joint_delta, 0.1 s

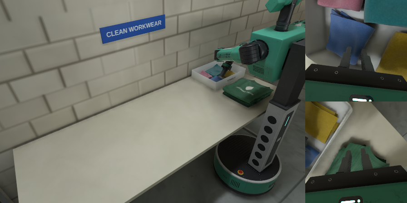R joints 79 72 -104 135 -110 75 -74, 375 -307 187, 0 0 -100, -63 -78 -1, 24. L joints 66 -20 -106 47 69 -100 75, 530 -123 61, -2 52 -86, 2 -86 -52, 24. Torso joints 766. Base. Camera -605 1354 1025, 70 -41 -58, -54 -84 -5

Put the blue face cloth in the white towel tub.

L504499504504501494501500 B500500500
